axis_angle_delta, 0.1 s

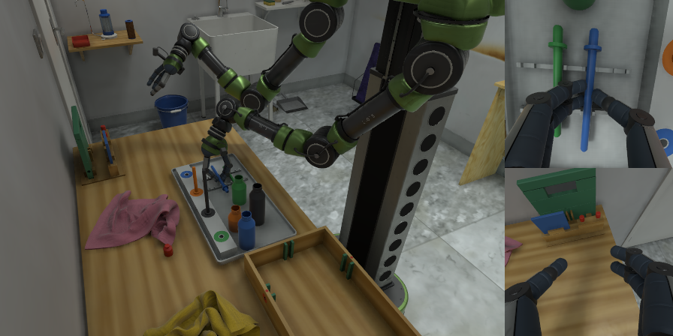R 576 -562 246, 69 -12 -71, -17 -99 0, 56, tips 0 -37 145, 12 36 147, -12 36 147. L 461 -211 25, 1 26 -97, 100 -2 0, 4, tips 0 11 144, 12 -11 146, -12 -10 147. Base. Camera 790 755 786, -35 -74 -58, -90 43 0

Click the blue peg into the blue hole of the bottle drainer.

right gripper: 5.7; thumb: 0.0 0.0 0.0; index: 0.0 0.0 0.0; middle: 0.0 0.0 0.0
left position: 0.1 0.0 0.1; rotation: 0.14 -0.98 0.17 0.1; gripper: 0.0; thumb: 0.0 -3.0 -1.8; index: 0.0 2.6 -1.4; middle: 0.0 2.5 -1.4
base: 0.0 0.0 0.0
